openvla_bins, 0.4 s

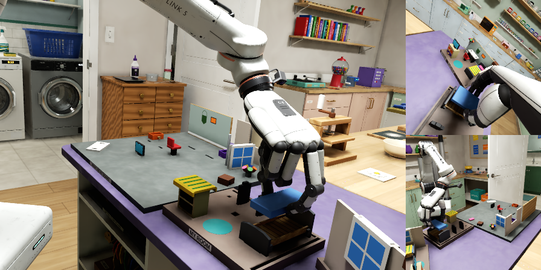R 150 113 652, -9 96 26, 62 26 -74, 47, tips 21 31 177, 34 100 178, 9 99 178, -15 61 79, -31 60 72. Base. Camera 378, 10 -96 -26

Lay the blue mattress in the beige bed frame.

126 143 132 126 126 129 61 128 128 128 128 128 128 128 128 128 128 128 128 128 128 128 128 128 128
